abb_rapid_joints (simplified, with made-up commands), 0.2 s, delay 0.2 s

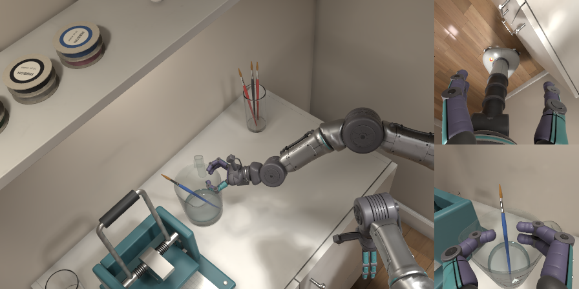R joints 109 25 25 61 6 27 51, 597 -290 971, 96 -17 -22, -17 -99 3, 21, tips 0 -17 84, 8 16 85, -8 16 85. L joints 123 4 80 92 123 82 -7, 273 -41 1006, 0 0 -100, 0 -100 0, 83, tips 0 50 96, 8 -49 97, -8 -49 97. Torso joints 283. Camera 491 407 2005, 6 -61 -79, -99 4 -10
T_ROB_R: MoveAbsJ [109.2,25.0,25.0,61.2,5.6,27.2,51.5], v10, fine, tool0;
T_ROB_R: g_MoveTo 21.1;
T_ROB_R: Set_thumb [0.0,-16.8,84.1];
T_ROB_R: Set_index [7.6,15.5,84.7];
T_ROB_R: Set_middle [-7.6,15.7,84.7];
T_ROB_L: MoveAbsJ [123.3,4.1,79.7,92.3,123.3,82.3,-7.1], v10, fine, tool0;
T_ROB_L: g_MoveTo 83.2;
T_ROB_L: Set_thumb [0.0,50.0,96.0];
T_ROB_L: Set_index [7.6,-49.3,96.7];
T_ROB_L: Set_middle [-7.6,-49.3,96.7];
Set_torso [283.2];

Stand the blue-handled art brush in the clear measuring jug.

T_ROB_R: MoveAbsJ [129.0,33.3,19.7,95.5,7.3,42.6,47.3], v800, fine, tool0;
T_ROB_R: Set_thumb [0.0,-16.7,84.2];
T_ROB_R: Set_index [7.6,15.4,84.7];
T_ROB_R: Set_middle [-7.6,15.8,84.6];
